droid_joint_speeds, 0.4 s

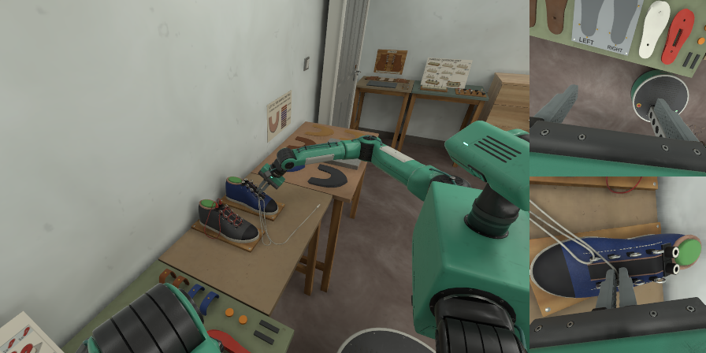R joints 85 51 -87 90 71 -59 -46, 753 -305 96, 55 14 -83, 84 -5 55, 5. L joints 165 70 -139 94 112 -112 19, 456 533 367, 0 0 -100, 0 -100 0, 110. Torso joints 534. Base. Camera 314 599 817, 35 -76 -54, -91 -41 -2

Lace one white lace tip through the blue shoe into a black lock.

[0.10, -0.11, -0.15, 0.01, -0.27, -0.23, 0.29, 1.00, 0.00, 0.00, 0.00, 0.00, 0.00, 0.00, 0.00, 0.00, 0.001, 0.000, 0.000, 0.000]
